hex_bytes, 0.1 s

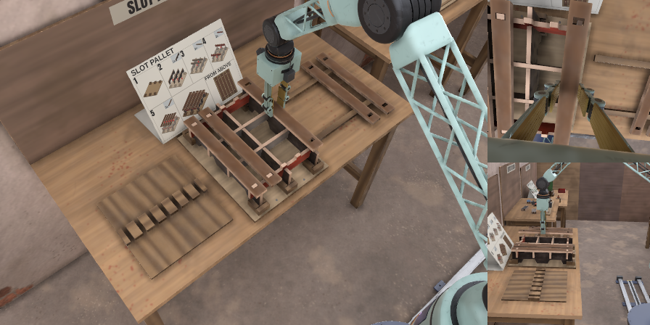R 116 1208 1068, 1 100 1, 77 -1 64, 44. Base. Camera 2171, 0 83 56, 100 -1 0

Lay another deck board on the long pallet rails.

7FE6CE80F800800800CD7800800800
